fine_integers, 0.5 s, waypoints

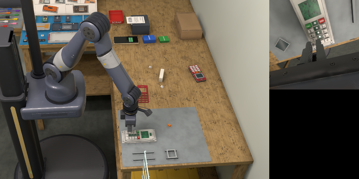R 379 -212 52, 0 1 -100, -7 -100 -1, 12. Base. Camera 223 -1339 1410, 11 71 -70, 99 -11 4
37927,-21165,5224,-31252,1144,3,1236,0,0,0

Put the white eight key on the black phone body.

38064,-23101,4416,-31382,106,89,970,-3,-1,-4
